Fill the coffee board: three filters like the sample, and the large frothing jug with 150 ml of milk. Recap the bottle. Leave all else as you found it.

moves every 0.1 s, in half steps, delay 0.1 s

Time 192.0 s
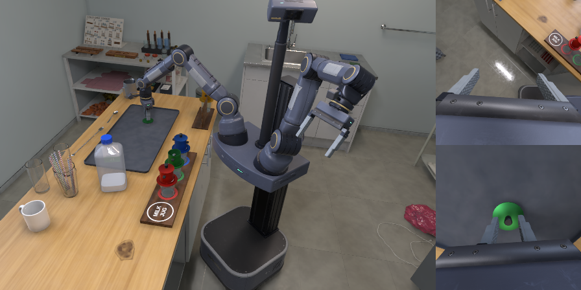C535 R411746663500600500457500590036e467638639 L583637450453583470446501584110e603608543

hold
R504496500500500500475
hold
R502498500
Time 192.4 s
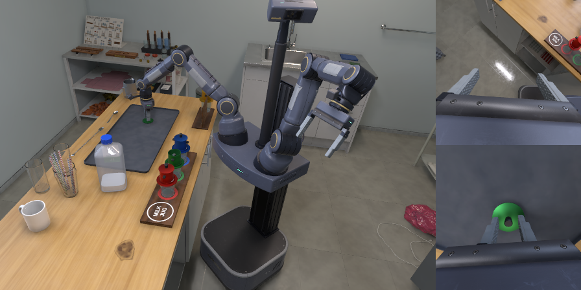C535 R411747663500600500457500590036e467638639 L583637450453583470446501584110e603608543

hold
hold
hold
R502496500
R502482500
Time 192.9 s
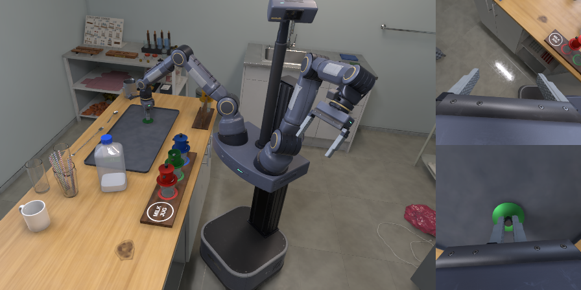C535 R411747663500600500457500590015e467638639 L583637450453583470446501584110e603608543

R502462498
R505434493
R510416481
R522426452
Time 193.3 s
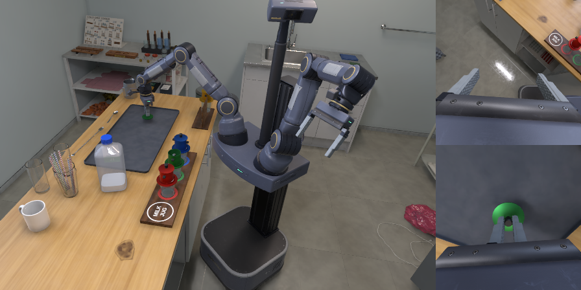C535 R412737663500600500457500590015e470634638 L583637450453583470446501584110e603608543

R535444424
R544460403
R546466399
R546470399498498500500
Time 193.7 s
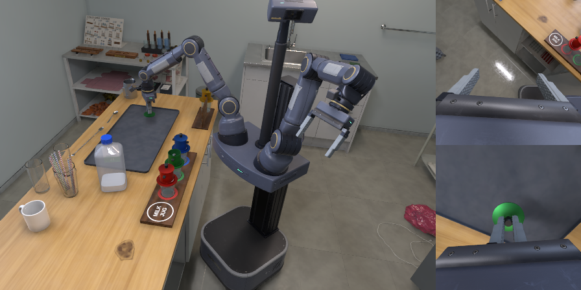C535 R418726647500600501457499590015e480624634 L583637450453583470446501584110e603608543

R547468395
R547468397
R547468397
R546470399
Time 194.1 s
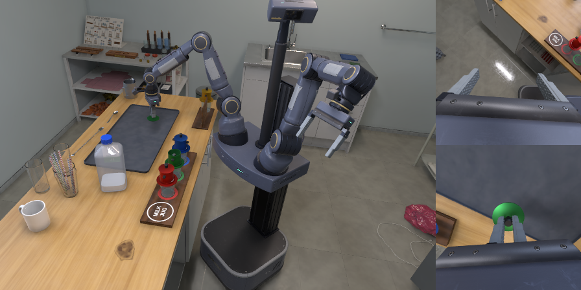C535 R428720625500600500456500590015e491616631 L583637450453583470446501584110e603608543

R547468397
R547468397
R547468397
R545468397
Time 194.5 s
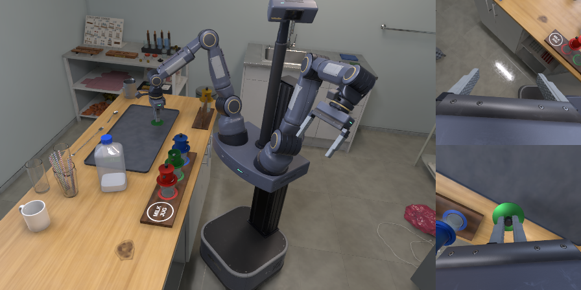C535 R437714604500600500456500590015e498613630 L583637450453583470446501584110e603608543

R544468399500498498500
R547468397
R547468397
R547470397
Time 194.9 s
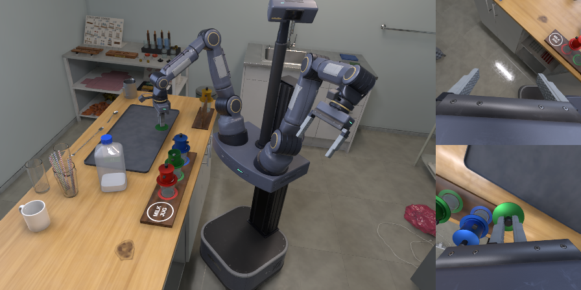C535 R447707583500600500456500590015e499612628 L583637450453583470446501584110e603608543

R544470399
R545470397
R547468395
R546468399498498500500
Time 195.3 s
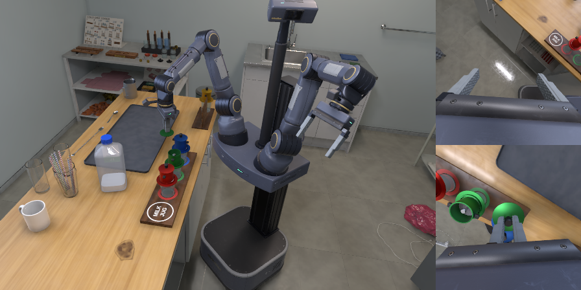C535 R456701561500600500456500590015e497612621 L583637450453583470446500584110e603608543

R546470401
R541476410
R533488427
R522506454
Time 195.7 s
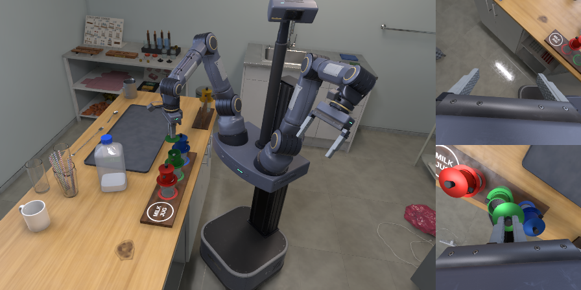C535 R464696541500600500455500589015e495613611 L583637450453583470446500584110e603608543

R510522481
R502518496
hold
hold
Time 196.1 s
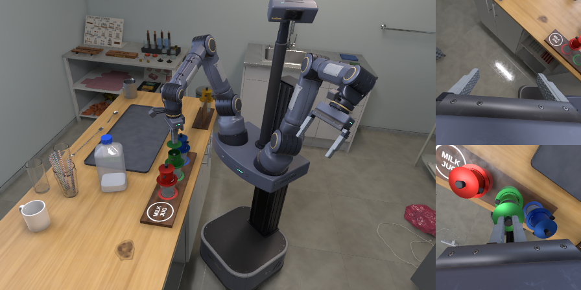C535 R466699537500600500455500589015e494614605 L583637450453583470446500584110e603608543

hold
hold
R502500504
R501500506
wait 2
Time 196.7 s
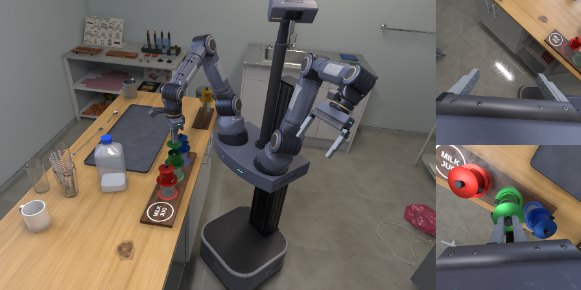C535 R466699537500600500455501589015e494614606 L583638450453583470446500584110e603608543

hold
R500508502
R502520502
R502536502
R502542502
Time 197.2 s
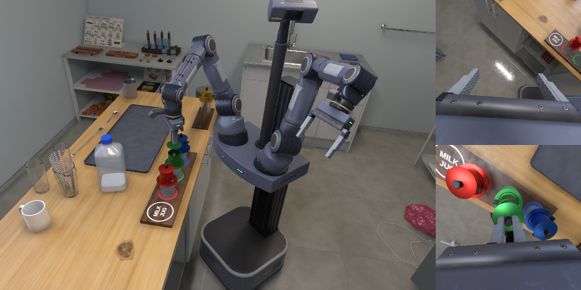C535 R466701537500600500455500589015e493614605 L583637450453583470446500584110e603608543

R502538502
R500526502
R500518502
R502510502500500502514
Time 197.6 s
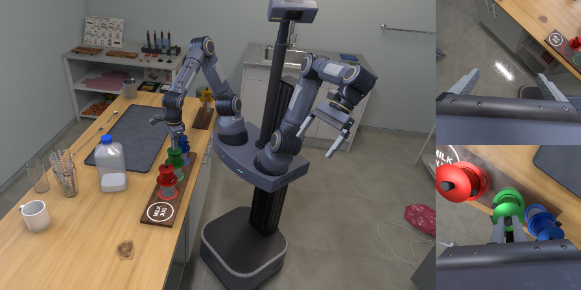C535 R466709537500600500455500589015e492615603 L583637450453583470446500584110e603608543

R502506502
hold
hold
hold
